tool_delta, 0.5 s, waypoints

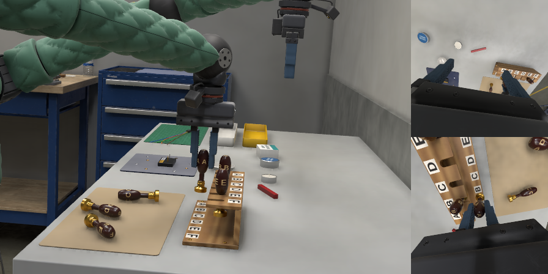R 10 260 1196, 0 100 -1, -100 0 8, 23. L 191 81 1362, 0 100 0, -13 0 -99, 110. Camera 362, 1 17 98, 100 -6 0

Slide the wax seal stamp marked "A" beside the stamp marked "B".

R473490500500499500477 L499502499500500500500
